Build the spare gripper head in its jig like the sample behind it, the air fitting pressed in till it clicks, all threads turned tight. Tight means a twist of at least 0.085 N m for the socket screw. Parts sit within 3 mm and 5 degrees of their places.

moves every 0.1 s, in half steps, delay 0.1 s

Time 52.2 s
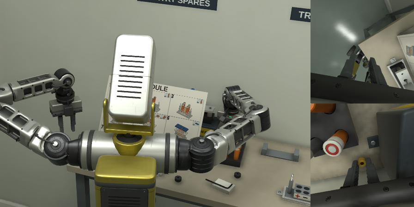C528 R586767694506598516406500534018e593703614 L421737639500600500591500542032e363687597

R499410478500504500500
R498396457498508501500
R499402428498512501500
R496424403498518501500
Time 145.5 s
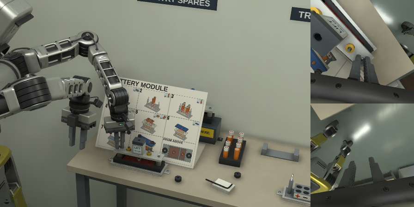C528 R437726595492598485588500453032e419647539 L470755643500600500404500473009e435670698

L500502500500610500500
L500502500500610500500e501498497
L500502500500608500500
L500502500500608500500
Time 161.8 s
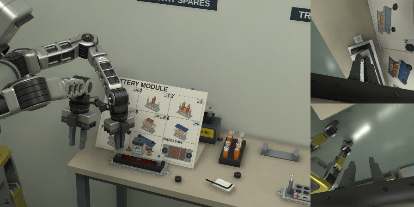C528 R437725595492598485588500453032e419647539 L470755643500600501585499553009e435672698

L499502498500608500500
L499502498500610500500e500498500
L499500498500610500500
L499500498500610500500
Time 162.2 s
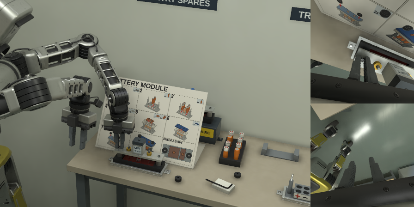C528 R437725595492598485588500453032e419647539 L470755643500600500596500472009e434672699

L499500498499610503500
L499500498501610502500
L499500498500608500500e500498500
L497500499500608500500
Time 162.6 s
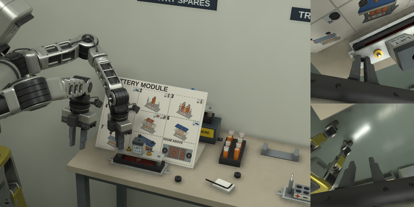C528 R437726595492598485588500453032e419647539 L470755643500600500543500410009e434673699

L497500499500610500500
L497500499501610502500e500500500
L498500501501610502500
L498500501500602500500
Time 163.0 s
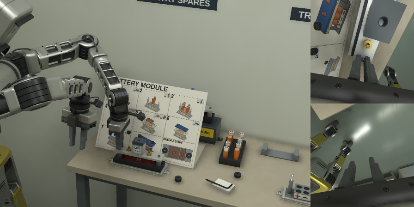C528 R437726595492598485588500453032e419647539 L470755643501600500462500407009e434673699

L498500501500562500500
L498500501501522502500
hold
hold
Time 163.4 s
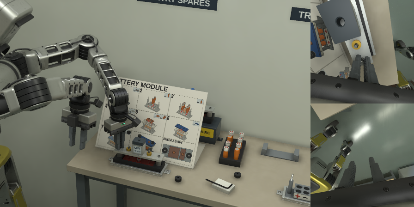C528 R437726595492598485588500453032e419647539 L470756642500600500423500436009e434674699

L498500501500500500510
hold
hold
L502500499500498500500
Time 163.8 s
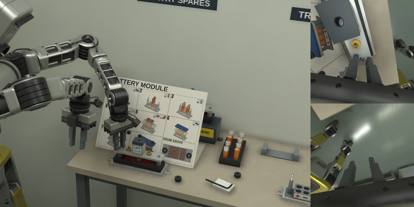C528 R437726595492598485588500453032e419647539 L470756643500600500423500437019e434674699

L502500499500490500500
L500500500500454500500e501492497
L501500502500412500500
L502498499500394500500
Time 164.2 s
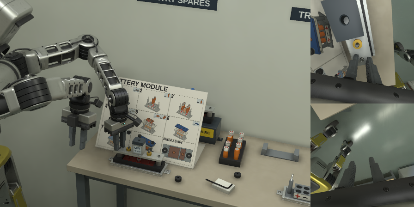C528 R437726595492598485588500453032e419647539 L470756643500600500433500425019e434673699

L500500500500390500500
L500500500500390500500e500498500
L500500500500392500500
L500500500499392498500
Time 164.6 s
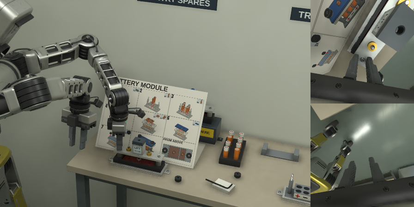C528 R437725595492598485588500453032e419647539 L470756643500600500510500400019e434673699

L500500500500390500500e501496497
L500500500500390500500
L500500500500390500500
L500500500500390500500
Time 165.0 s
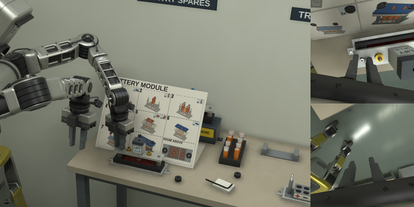C528 R437726595492598485588500453032e419647539 L470756643500600500580500440019e434672699

L500500500500390500500e501494497
L500500500500390500500
L500500500500392500500
L500500500500392500500
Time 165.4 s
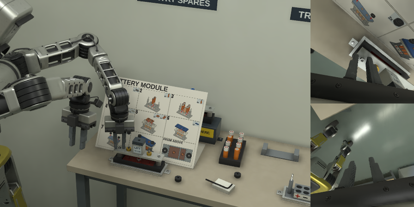C528 R437725595492598485588500453032e419647539 L470755643500600500595500530019e435672698

L500500500500390500500e501494497
L500500500500390500500
L500500500502390499500
L500500500502390499500
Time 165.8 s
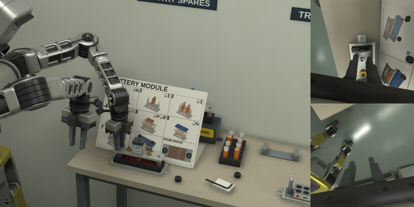C528 R437726595492598485588500453032e419647539 L470756643500600500551500586019e435671698

L500500500500392500500
L500500500500392500500e501496497
L500500500500390500500
L500500500500390500500
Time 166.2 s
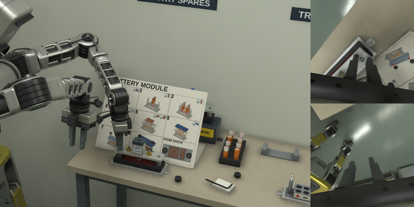C528 R437726595492598485588500453032e419647539 L470756643500600500471500596019e435671698

L500500500500390500500e501494497
L500500500500390500500
L499500498500392500500
L500500500500392500500
